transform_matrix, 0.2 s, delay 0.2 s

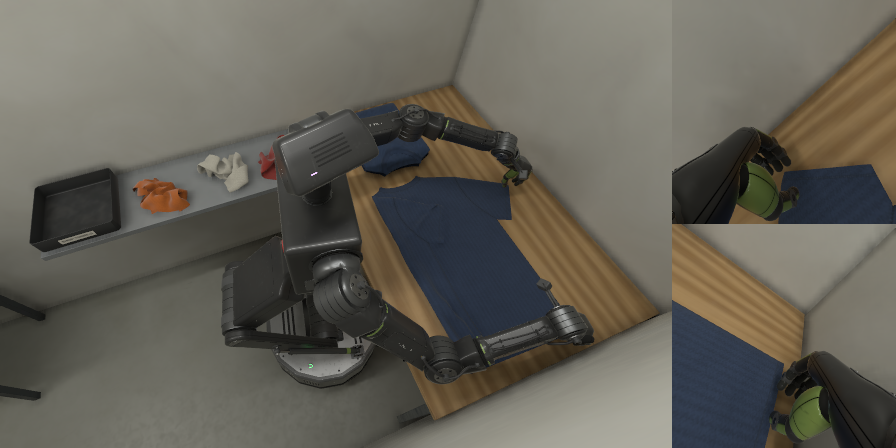R 643 -319 58, -1 0 -100, 100 4 -1, 28, tips 14 26 125, 21 68 125, 4 68 126, -12 69 122, -28 71 109. L 730 187 77, 0 0 -100, -100 -9 0, 28, tips 15 -25 124, 21 -68 125, 4 -68 125, -12 -69 122, -28 -71 110. Base. Camera -6 -480 1042, 8 53 -84, 99 -17 -1
right matrix: -0.039 0.999 -0.014 0.643 0.999 0.039 -0.004 -0.319 -0.003 -0.014 -1.000 0.058; gripper: 0.028; thumb: 0.014 0.026 0.125; index: 0.021 0.068 0.125; middle: 0.004 0.068 0.126; ring: -0.012 0.069 0.122; little: -0.028 0.071 0.109
left matrix: 0.089 -0.996 0.003 0.730 -0.996 -0.089 0.004 0.187 -0.004 -0.003 -1.000 0.077; gripper: 0.028; thumb: 0.015 -0.025 0.124; index: 0.021 -0.068 0.125; middle: 0.004 -0.068 0.125; ring: -0.012 -0.069 0.122; little: -0.028 -0.071 0.110
base: 0.000 0.000 0.000

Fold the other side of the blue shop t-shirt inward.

right matrix: -0.039 0.999 -0.012 0.642 0.999 0.039 -0.004 -0.319 -0.003 -0.012 -1.000 0.059; thumb: 0.015 0.025 0.125
left matrix: 0.089 -0.996 0.005 0.729 -0.996 -0.089 0.004 0.188 -0.004 -0.005 -1.000 0.077; thumb: 0.015 -0.026 0.124; little: -0.028 -0.072 0.109
base: 0.026 0.001 0.000
